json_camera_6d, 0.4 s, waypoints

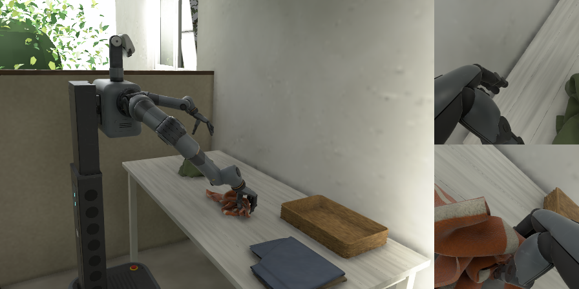R 130 301 1627, -5 96 26, 85 -10 52, 14, tips 15 23 124, 24 54 125, 6 55 127, -13 50 122. L -94 -74 2268, -4 96 26, -100 -3 -7, 96, tips 17 13 122, 29 -106 123, 6 -107 125, -18 -107 121. Base. Camera 1548, 4 -96 -27
{"right": {"position": [0.130, 0.301, 1.627], "rotation": [-0.527, -0.251, 0.812, 0.848, -0.097, 0.521], "gripper": 0.014, "thumb": [0.015, 0.023, 0.124], "index": [0.024, 0.054, 0.125], "middle": [0.006, 0.055, 0.127], "ring": [-0.013, 0.050, 0.122]}, "left": {"position": [-0.094, -0.074, 2.268], "rotation": [0.057, 0.264, -0.963, -0.997, -0.027, -0.066], "gripper": 0.096, "thumb": [0.017, 0.013, 0.122], "index": [0.029, -0.106, 0.123], "middle": [0.006, -0.107, 0.125], "ring": [-0.018, -0.107, 0.121]}, "base": [0.000, 0.000, 0.000]}

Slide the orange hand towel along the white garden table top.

{"right": {"position": [0.147, 0.315, 1.584], "rotation": [-0.503, -0.254, 0.826, 0.862, -0.088, 0.498], "gripper": 0.000, "thumb": [0.018, 0.046, 0.119], "index": [0.023, 0.045, 0.121], "middle": [0.006, 0.045, 0.122], "ring": [-0.013, 0.048, 0.121]}, "left": {"position": [-0.094, -0.074, 2.268], "rotation": [0.057, 0.264, -0.963, -0.997, -0.027, -0.066], "gripper": 0.096, "thumb": [0.017, 0.013, 0.122], "index": [0.029, -0.106, 0.124], "middle": [0.006, -0.107, 0.125], "ring": [-0.018, -0.107, 0.121]}, "base": [0.000, 0.000, 0.000]}
